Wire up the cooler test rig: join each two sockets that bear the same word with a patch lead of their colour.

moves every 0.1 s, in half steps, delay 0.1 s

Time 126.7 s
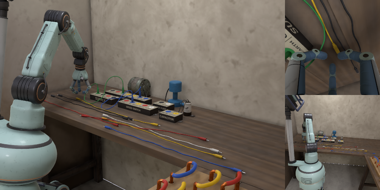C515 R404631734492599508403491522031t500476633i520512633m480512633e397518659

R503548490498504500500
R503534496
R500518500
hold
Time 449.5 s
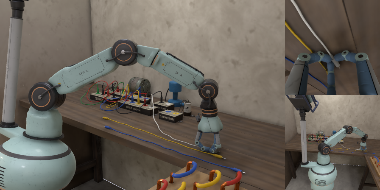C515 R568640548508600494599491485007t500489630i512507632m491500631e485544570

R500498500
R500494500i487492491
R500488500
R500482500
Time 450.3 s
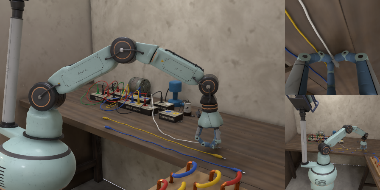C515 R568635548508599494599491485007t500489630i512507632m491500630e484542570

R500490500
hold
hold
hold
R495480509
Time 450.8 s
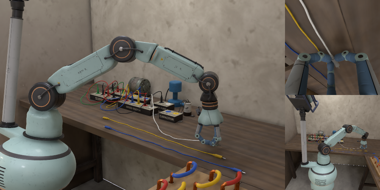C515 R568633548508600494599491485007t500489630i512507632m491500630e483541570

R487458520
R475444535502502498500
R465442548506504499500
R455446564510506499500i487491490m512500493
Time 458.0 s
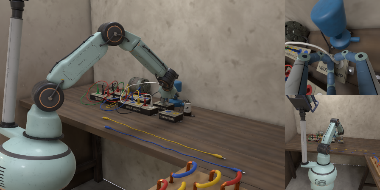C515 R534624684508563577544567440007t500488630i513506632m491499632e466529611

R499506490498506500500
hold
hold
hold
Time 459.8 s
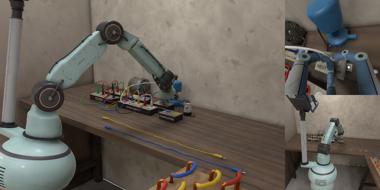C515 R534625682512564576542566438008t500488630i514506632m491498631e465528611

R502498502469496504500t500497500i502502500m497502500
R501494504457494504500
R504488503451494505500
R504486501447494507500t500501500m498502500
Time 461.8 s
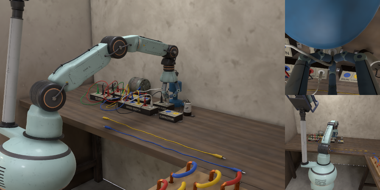C515 R535622682500600500547500411007t500489633i510506633m490506633e467546629

Rt500508495i490494492m511494492
R500506500t500504498i495497497m506497496
R500512500m505497497
R500516500i496498497
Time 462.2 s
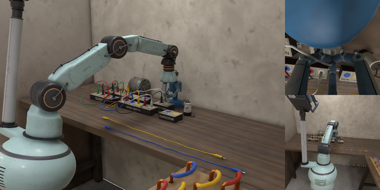C515 R535622682500600500547500411003t500491631i508505631m491505632e467546629

R500522500
R500526500i495497497m506496496
R500528500t500505497i493496495m508495495
R502528500t500506497i491495494m510494494
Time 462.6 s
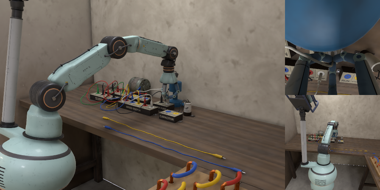C515 R535624682500600500547500411004t500491631i509505631m491505631e467546629

R502530502t500507496i489494493m511493493
Rt500509495i487493491m513492491
Ri486492490m514491490
Rt500510494m515491489
Ri485491489
R502528500
R502516500
R502506502
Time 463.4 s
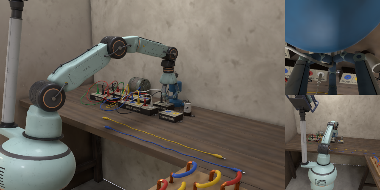C515 R535624682501600501547500412004t500491630i509505630m491506630e467547629

R500500502
R500496502i486492490m514491490
R500496502t500508495i488493491m512493491
R502496500t500507496i490494493m510494493
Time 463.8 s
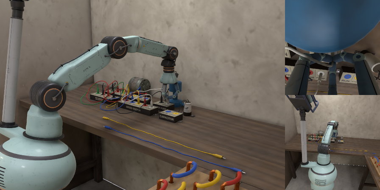C515 R535624682500600500547500411003t500491632i508505632m491505632e467546629

Rt500505497i493496495m508495495
Rt500504498i495497496m506496496
Rt500503498i496497497m505497497
Rt500498499i500500498m501500498
Rt500488500i509505500m492505499
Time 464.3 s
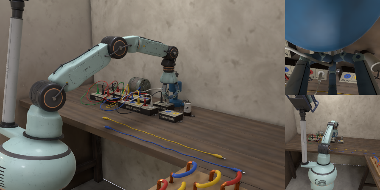C515 R535624682500600500547500411003t500491632i508505632m491505633e467546629

Rt500482502i515509500m486508500
Rt500485501i514508501m486508501
hold
Rm496502500
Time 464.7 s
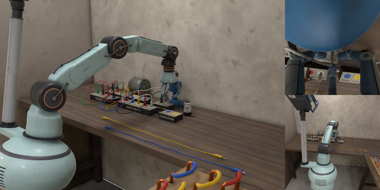C515 R535623682500600500547500411035t500474633i521512632m478513633e467546629

Ri502501500
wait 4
R500498500
R500492500
R500484500
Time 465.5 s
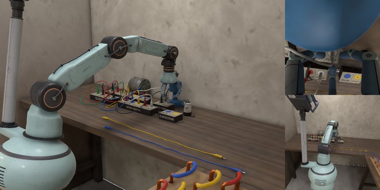C515 R535623682500600500547500411040t500472633i524514632m476514633e467546629

R498472500
R498458500
R496446497
R495440495
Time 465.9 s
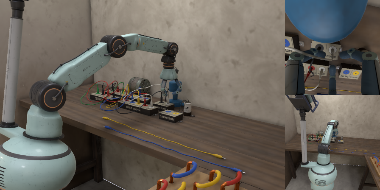C515 R535617682500600500547500412040t500472633i524514632m476514633e467545628

R491440491
R490442486
R486448484
R484458484
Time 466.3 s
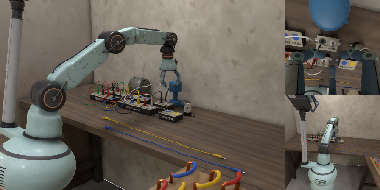C515 R533604680500600500547500411040t500472633i524514632m476514633e464540626

R487474488
R493486493
R499494496
hold
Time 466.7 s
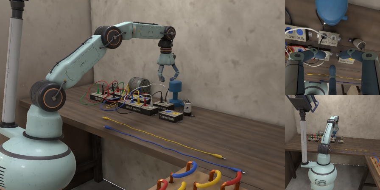C515 R530598678500600500547500411040t500472633i524514632m476514633e462534624

R500500500
hold
R496500499500498500500t500506500i496498500m504497500
R475502491500488500500
R452502481502474502500i496498500m504498500
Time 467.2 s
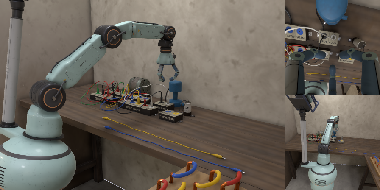C515 R530597677500600500547500412038t500474633i524514632m477513633e461534624

R439498475502454502500t500500499i498499499m502499499
R439500475504436503500t500503498i494496497m506497497
R441502476504426503500t500500499i498499499m502499499
R444500478504424503500t500503498i494496497m506497497
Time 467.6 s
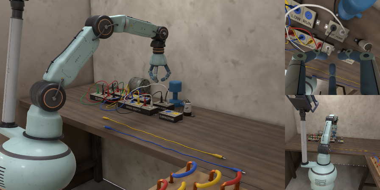C515 R519598673499600502573502431027t500478632i519511631m481511632e452521618

R448500481504424503500t500499501i502501502m498501502
R450500481504424501500
R454500480504426501500
R456500482506426501500
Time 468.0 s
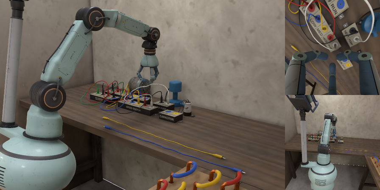C515 R507598668497600503598503482025t500479632i518510632m483510632e443513613

R456502482506424501500
R456502484504424501500
R456500484504426499500
R458500484506426499500
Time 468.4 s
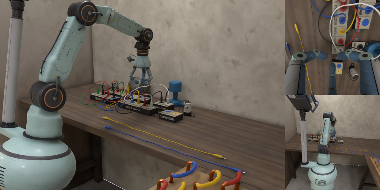C515 R497598664495600505592503538027t500478632i519511633m481511633e437508608

R458500482506424499500
R458502482506424499500
R460502484506426499500
R460502484506426499500
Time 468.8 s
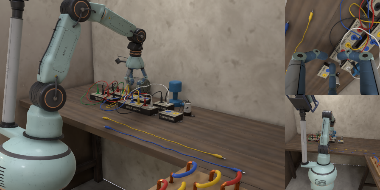C515 R488598660494600507557498582027t500478632i519511633m481511633e430504603

R458504484506426497500
R458506484506426497500
R456510482505424497500
R458514482505426495500
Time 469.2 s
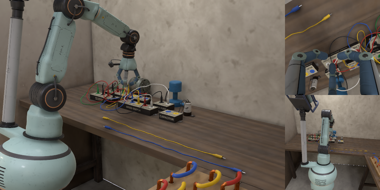C515 R479599657492599508505493600027t500478632i519511633m481511633e424501599

R460516484507428495500
R458520484506426497500
R458526482505424497500
R458530484505426495500
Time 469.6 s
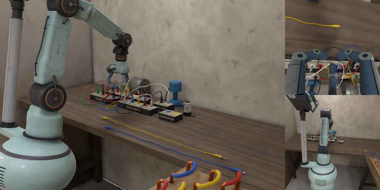C515 R469603653492599508451489586027t500478632i519511633m481511633e420499595

R460534484507426495500
R462542485506426497500
R465552487505428497500
R469558490505434495500
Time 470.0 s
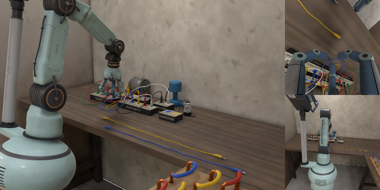C515 R460611649491599507412489546027t500478632i519511633m481511633e417498593

R479554491503456496500
R487544494500480498500
R496524497500494500500
hold
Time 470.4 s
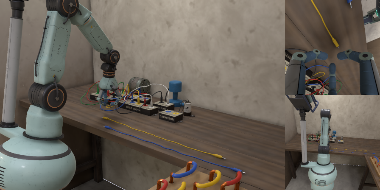C515 R455622647492599506401491513027t500478632i519511633m481511633e420499596

R500500500
hold
hold
hold
R502526488502498500500
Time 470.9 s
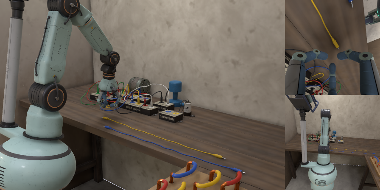C515 R455623647492599506401491513027t500478632i519511633m481511633e420499597

R501554478
R503562476
R503560480500498500500
R499548490
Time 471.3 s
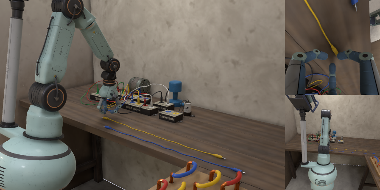C515 R456632644491599507401491512027t500478632i519511633m481511633e424501600

R500534498
R500518500
hold
hold
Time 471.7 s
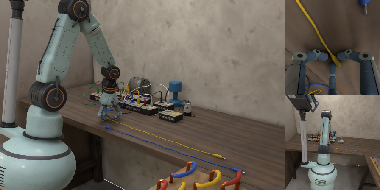C515 R456639642492599507401491511027t500479631i519511632m481511633e429503605

Rt500498503
hold
Rt500498504
Rt500497504
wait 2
R498502500t500496504i501500501
R498500500
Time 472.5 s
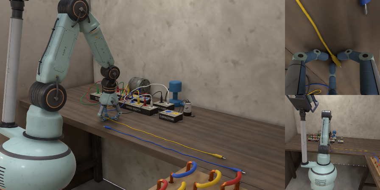C515 R456639642492599507401491511027t500479631i519511632m481511633e428503604

R502500498t500496504
R505502497500502502500
R505506497t500496503i500500499
R502508498
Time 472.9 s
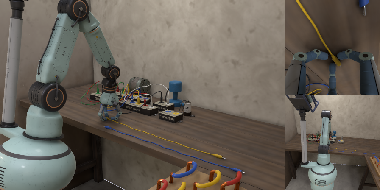C515 R456639642492599507401491511027t500479633i520511633m481511633e428503604

R500508498t500494504
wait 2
Rt500493505
Rt500492505
hold
Rt500491505
hold
Rt500499504i496498501m504498500
Rt500502502
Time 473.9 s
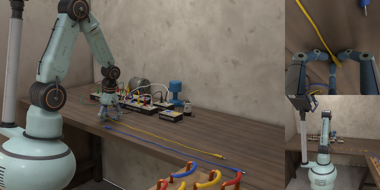C515 R457639642492599507401491511027t500479632i519511632m481511633e429503604

Rt500503501i496498500m505497500
Rt500503501i495497500m505497500
Rm505497500
Rt500502501i501500500m500500499
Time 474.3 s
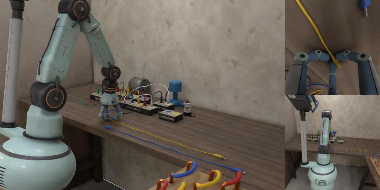C515 R457639642492599507401491511017t500483631i515509632m486508633e429504604

Rt500502501i501501500m500501499
Rt500503501
hold
Rt500498501i499499500m502499499
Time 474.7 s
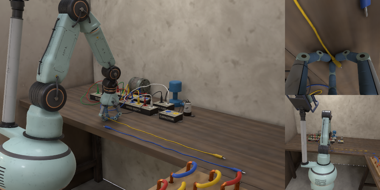C515 R457640642492599507401491511014t500487631i514508632m486508633e429504605

Rt500501499i494496496m507496495
Rt500504497i489494493m511494492
Rt500507496i488493492m512494491
Rt500506497i489494493m511495493
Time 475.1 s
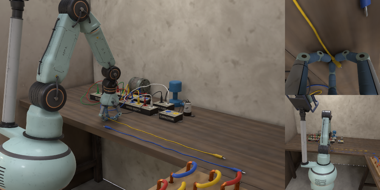C515 R457640642491599507401491511010t500488630i513507631m489505630e429504605

Rm510497494
Rt500505498i489494494
hold
Rt500505498i488493494
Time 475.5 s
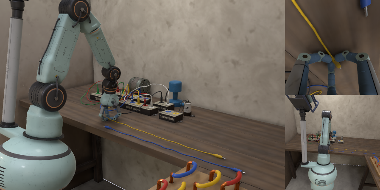C515 R457640642491599506401491511007t500490629i513507630m490502629e429504605

Ri488493493m510498494
R500496502t500505497
R500492502t500506497
R500486500i488492492m511498494
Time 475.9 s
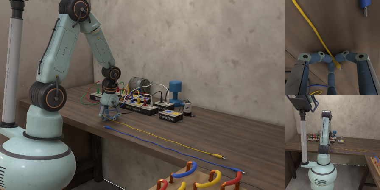C515 R457640642491599506401490512007t500490630i512508631m490501630e429504605

R500480500
R500478500t500506497
R500478500i487492492m511498493
R500480500
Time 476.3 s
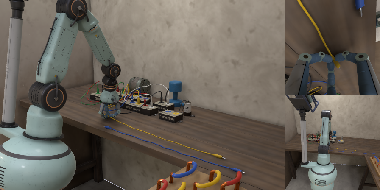C515 R457636642491599507401490512006t500491630i512508631m491501630e427502602

R500486500t500506496
R500492500
hold
hold
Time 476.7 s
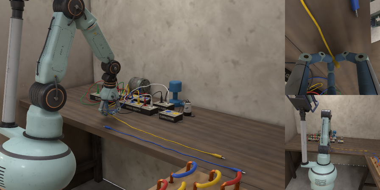C515 R457633642491599507401490512006t500491630i512508632m490500631e425501600

hold
R508480497
R519456495
R534440489494498497500
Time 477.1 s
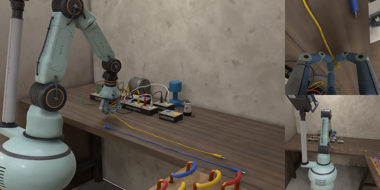C515 R458630641491599507401490512006t500491630i512508632m490500631e424501599

R553434483491498495500
R574444476485496492500
R589462472480494487500
R599478471476494483500
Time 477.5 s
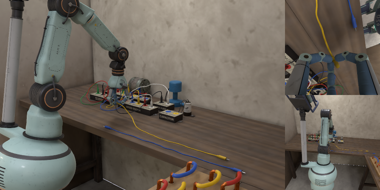C515 R471617637496600498401496510006t500491630i512508632m490500631e421499595

R597494469474494480500
R599500467471496476500
R601502470472496472500
R601502470472496466500
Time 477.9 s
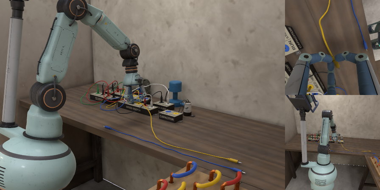C515 R493615630512597479401513505006t500491630i512508632m490500631e428502600

R599502469473496464500
R601502470475496460500
R601504473477496459500
R601504486479496459500
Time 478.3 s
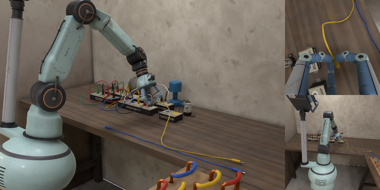C515 R516615622536585463408538498006t500491630i512509632m490500631e436507606

R602504504481496459500
R595504531485496462500
R587506554489496466500
R570512562493496477500
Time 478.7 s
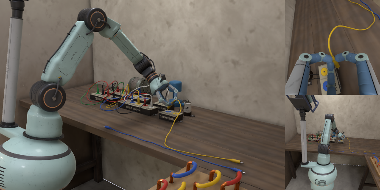C515 R538615625558567454422562490006t500491630i512509632m490500631e446515613

R553518558496496485500
R535526541
R517530523
R505522509
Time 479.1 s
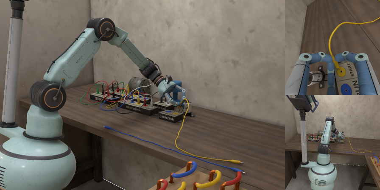C515 R548619635565560453428568488006t500491630i512509632m490500631e454525622

hold
hold
hold
hold
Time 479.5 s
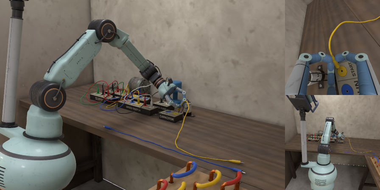C515 R548621636565560454428568487006t500491630i512509632m490500631e455527623

R496506497498498502500
R494510497494496503500
R499510496495496503500
R505508495
R507508493
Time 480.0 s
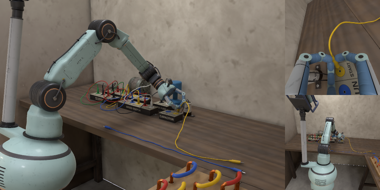C515 R548622635565560453427567484006t500491630i512509632m490500631e456528623

R507508493
hold
hold
hold
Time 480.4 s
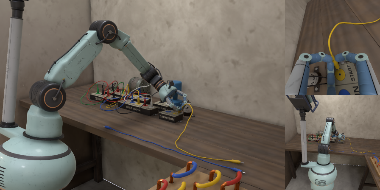C515 R549624634565560454427566484006t500491630i511508632m490500630e457528623

hold
hold
R495500503
R493500507
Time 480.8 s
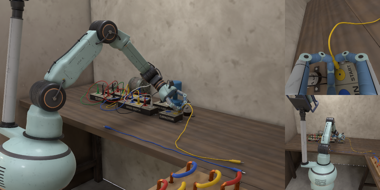C515 R549623634565560454427566484006t500491630i511508632m490500630e457528623

R493500507
R493502505
R495502505
R495504505
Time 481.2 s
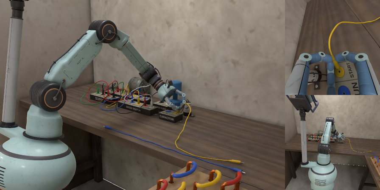C515 R548623635565560454427566484006t500491630i512508632m490500630e456528623

hold
R498504502
R495502503498502502500
R493498507497502504500
